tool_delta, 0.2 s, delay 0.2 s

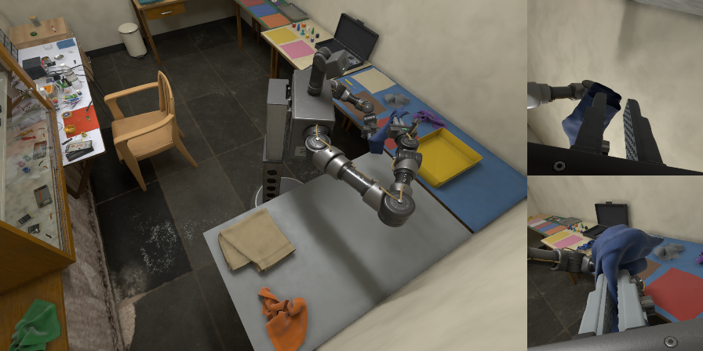R 628 826 880, 17 17 97, 99 0 -17, 7. L 662 1138 1026, -19 -7 -98, 98 0 -19, 19. Base. Camera 2038, 1 83 56, 100 -1 0

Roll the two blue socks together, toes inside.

R500500500500500500498 L500500500500500500500 B500500500
